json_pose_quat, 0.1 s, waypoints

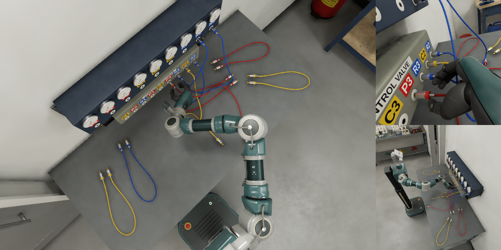R 682 -349 172, 80 -20 -57, -17 -98 11, 26, tips 15 26 124, 24 67 125, 6 68 125, -10 41 64, -22 39 58. Base. Camera 325 -85 1322, 16 -15 -97, -69 -72 0
{"arm": {"position": [0.682, -0.349, 0.172], "rotation": [0.086, 0.884, -0.050, 0.457], "gripper": 0.026, "thumb": [0.015, 0.026, 0.124], "index": [0.024, 0.067, 0.125], "middle": [0.006, 0.068, 0.125], "ring": [-0.010, 0.041, 0.064], "little": [-0.022, 0.039, 0.058]}, "base": [0.000, 0.000, 0.000]}

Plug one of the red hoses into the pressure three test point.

{"arm": {"position": [0.681, -0.350, 0.170], "rotation": [-0.025, 0.841, -0.132, 0.524], "index": [0.024, 0.068, 0.125], "middle": [0.007, 0.068, 0.125], "ring": [-0.010, 0.041, 0.065], "little": [-0.022, 0.039, 0.059]}}
